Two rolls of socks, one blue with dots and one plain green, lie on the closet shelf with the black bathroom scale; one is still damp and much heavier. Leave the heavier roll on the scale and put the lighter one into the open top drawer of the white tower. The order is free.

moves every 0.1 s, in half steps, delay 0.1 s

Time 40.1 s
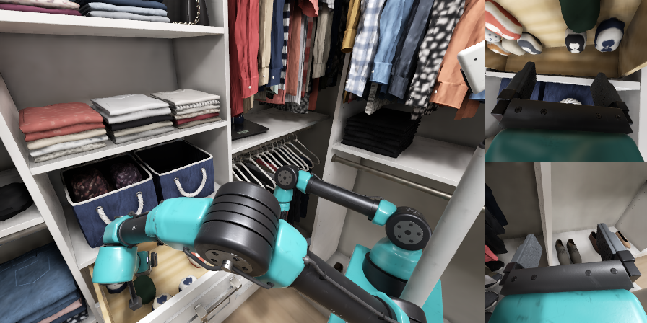C527 R585724477591507542542471414094 L418645370483576562403499474094

L514442486
L508464491
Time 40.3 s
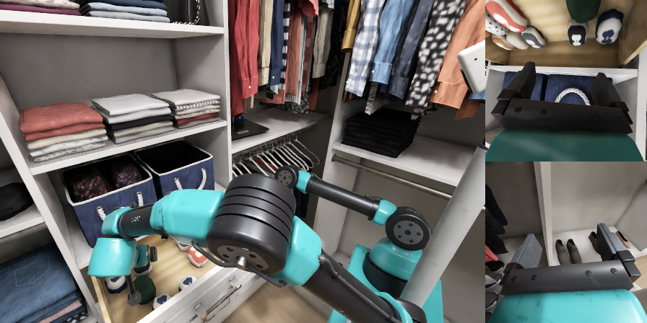C527 R585724477591507542542471414094 L421636367483576562403499474094

L505482496
hold
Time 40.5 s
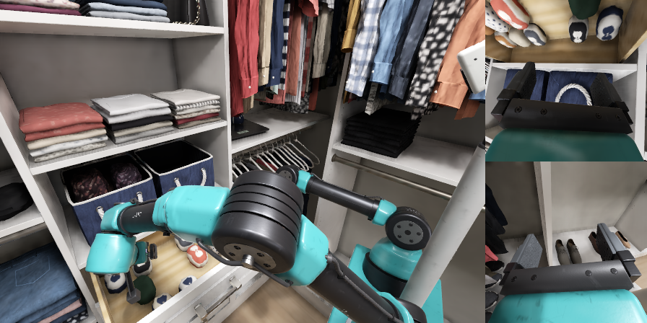C527 R585724477591507542542471414094 L421633367483576562403499474094

hold
hold
